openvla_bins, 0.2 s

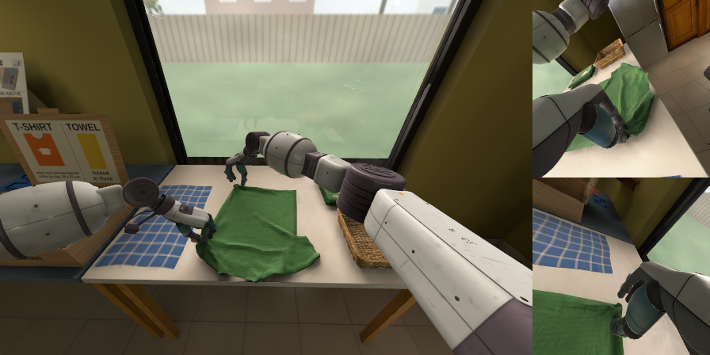R -143 13 877, -1 83 56, -84 -31 44, 48, tips 22 24 154, 30 92 155, 5 92 155. L -222 219 617, 5 82 57, -99 13 -11, 0, tips 16 -46 154, 27 -64 155, 6 -66 155. Base. Head 0 35. Camera 581, 0 -82 -57

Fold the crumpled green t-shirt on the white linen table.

123 128 133 128 128 128 103 128 128 128 128 128 128 128 128 128 128 128 128 128 128 128 0 128 128 128 128 128 128 128 128 128 128 128 128 128 128
